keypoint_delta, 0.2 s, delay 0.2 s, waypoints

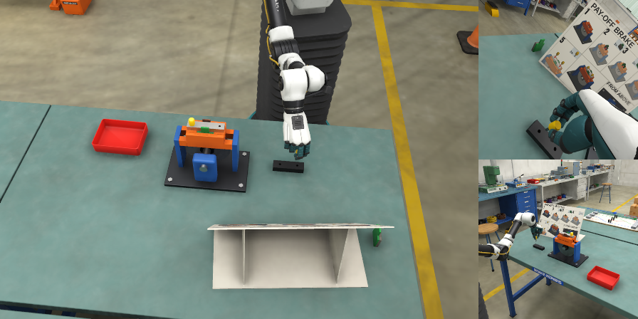R 189 994 793, 0 100 0, 16 0 -99, 8, tips 16 35 124, 24 59 125, 5 58 125, -10 43 56, -22 42 51. Base. Camera 1946, 0 79 61, 100 0 0

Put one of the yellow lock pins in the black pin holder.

R504520500501500492499500508t503523491i497488496m500489494r501499500l501499501 B500500500
